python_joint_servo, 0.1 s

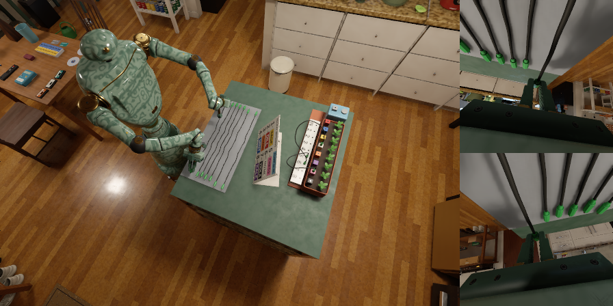R joints 81 17 -99 63 102 -133 5, 557 -271 943, 2 -69 -72, 100 3 0, 12. L joints 77 15 -92 61 103 -141 11, 553 257 946, 0 71 -71, -100 0 0, 12. Torso joints 384. Base. Camera 1028 -545 2093, -24 36 -90, 91 40 -9
right.servo_j([1.406, 0.303, -1.724, 1.094, 1.784, -2.313, 0.093])
right.gripper.move(0.012)
left.servo_j([1.349, 0.268, -1.610, 1.068, 1.792, -2.463, 0.190])
left.gripper.move(0.012)
torso.move(0.384)
base.move(0.000, 0.000, 0.000)

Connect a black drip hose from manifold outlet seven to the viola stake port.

right.servo_j([1.486, 0.318, -1.714, 1.152, 1.920, -2.394, 0.180])
right.gripper.move(0.000)
left.servo_j([1.449, 0.303, -1.629, 1.136, 1.949, -2.511, 0.285])
left.gripper.move(0.000)
